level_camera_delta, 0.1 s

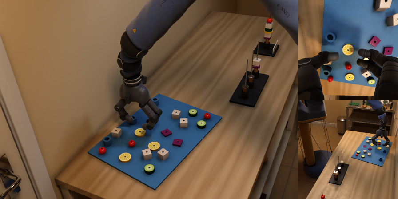R -106 841 1032, 1 100 -1, 88 -2 -47, 48, tips 0 -36 158, 15 35 160, -15 35 160. Base. Camera 897, -5 58 81, 100 8 0

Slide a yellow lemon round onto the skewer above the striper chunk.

R501523499t500500500i500500500m500500500 B500500500
